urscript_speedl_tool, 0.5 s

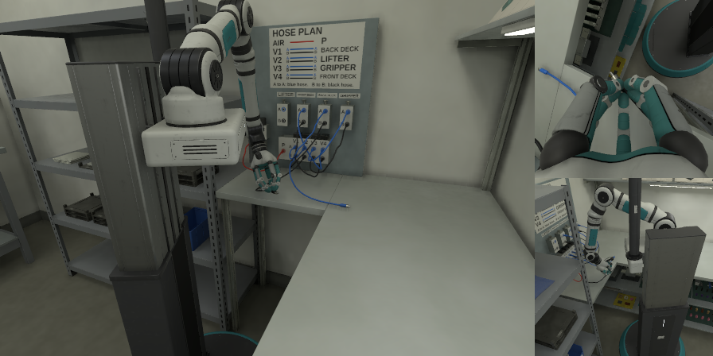R 5 461 1044, 27 83 -49, -45 56 70, 11, tips 0 -13 147, 13 -4 146, 9 11 146, -8 11 147, -12 -4 147. Base. Camera 530, -1 37 93, 100 2 0

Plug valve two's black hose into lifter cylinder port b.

speedl(in_tool([0.040, 0.075, -0.059, -0.06, -0.03, 0.07]), a=5)
rq_move(255)
set_thumb([0.000, 0.000, 0.000])
set_index([0.000, 0.000, 0.000])
set_middle([-0.002, 0.000, 0.001])
set_ring([0.000, 0.000, 0.000])
set_little([0.000, 0.000, 0.000])
set_base([0.000, 0.000, 0.000])
